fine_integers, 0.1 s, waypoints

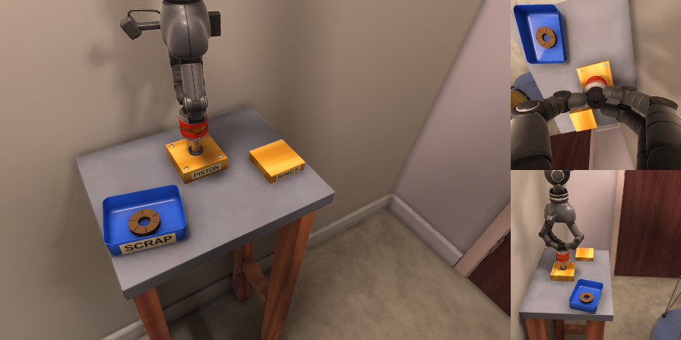R 836 -19 128, -1 0 -100, 84 -54 0, 21, tips 0 -25 159, 15 20 160, -15 18 160. Camera 428 280 476, 47 -54 -70, -72 -69 5
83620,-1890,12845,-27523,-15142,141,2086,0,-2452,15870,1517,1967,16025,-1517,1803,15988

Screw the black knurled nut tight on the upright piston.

83579,-1911,12839,-29876,-9606,148,586,0,-1880,15580,1517,1463,15796,-1517,1424,15812
